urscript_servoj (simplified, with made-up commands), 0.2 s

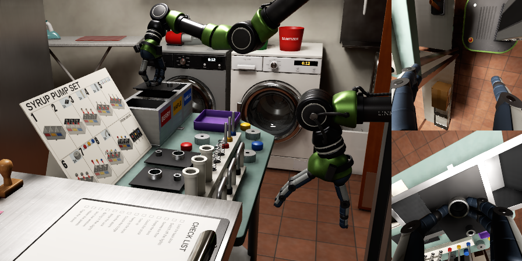R joints 18 43 62 41 -99 102, 698 -350 978, 0 1 -100, -36 -93 0, 29, tips 0 -22 143, 12 25 146, -12 24 146. L joints -4 -53 138 1 -110 3, 131 218 846, 25 0 -97, -97 3 -25, 126, tips 0 75 145, 12 -74 147, -12 -74 147. Torso joints 661. Base. Camera 181 1076 1340, 23 -91 -34, -97 -24 -1
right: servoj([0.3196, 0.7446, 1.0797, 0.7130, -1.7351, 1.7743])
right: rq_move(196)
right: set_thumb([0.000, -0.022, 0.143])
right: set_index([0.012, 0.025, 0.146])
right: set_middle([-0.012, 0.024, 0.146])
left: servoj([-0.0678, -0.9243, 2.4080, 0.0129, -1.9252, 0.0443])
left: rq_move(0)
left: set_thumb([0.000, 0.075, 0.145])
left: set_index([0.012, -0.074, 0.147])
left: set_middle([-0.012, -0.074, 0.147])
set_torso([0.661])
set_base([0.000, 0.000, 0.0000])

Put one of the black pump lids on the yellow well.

right: servoj([0.3329, 0.7603, 1.0289, 0.7061, -1.7102, 1.7408])
right: rq_move(227)
right: set_thumb([0.000, 0.008, 0.128])
right: set_index([0.012, -0.004, 0.135])
right: set_middle([-0.012, -0.004, 0.135])
left: servoj([-0.0670, -0.9249, 2.4079, 0.0121, -1.9246, 0.0435])
set_base([0.000, 0.000, 0.0001])
